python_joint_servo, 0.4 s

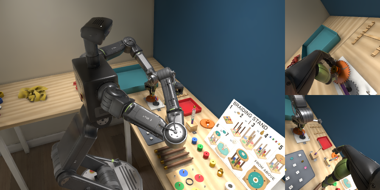R joints 67 59 -45 136 73 -89 42, 386 -178 279, 1 0 -100, 90 44 1, 96, tips 15 -12 123, 23 106 124, 6 106 125, -10 40 66, -21 39 60. L joints 95 23 -122 101 -107 93 -23, 456 182 69, -1 0 -100, -24 -97 0, 26, tips 15 -26 124, 24 -67 126, 6 -68 125, -10 -42 63, -21 -38 57. Torso joints 421. Base. Camera -183 -1013 983, 35 75 -57, 90 -43 -1
right.servo_j([1.164, 1.037, -0.778, 2.377, 1.276, -1.546, 0.734])
right.gripper.move(0.096)
right.move_thumb(0.015, -0.012, 0.123)
right.move_index(0.023, 0.106, 0.124)
right.move_middle(0.006, 0.106, 0.125)
right.move_ring(-0.010, 0.040, 0.066)
right.move_little(-0.021, 0.039, 0.060)
left.servo_j([1.652, 0.402, -2.124, 1.760, -1.867, 1.630, -0.409])
left.gripper.move(0.026)
left.move_thumb(0.015, -0.026, 0.124)
left.move_index(0.024, -0.067, 0.126)
left.move_middle(0.006, -0.068, 0.125)
left.move_ring(-0.010, -0.042, 0.063)
left.move_little(-0.021, -0.038, 0.057)
torso.move(0.421)
base.move(0.000, 0.000, 0.000)

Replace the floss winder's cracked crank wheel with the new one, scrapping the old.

right.servo_j([1.160, 1.037, -0.780, 2.378, 1.271, -1.543, 0.734])
left.servo_j([1.713, 0.653, -2.242, 2.064, -2.413, 1.246, -1.044])
left.move_middle(0.006, -0.067, 0.125)
left.move_ring(-0.010, -0.041, 0.064)
left.move_little(-0.021, -0.039, 0.059)
torso.move(0.423)
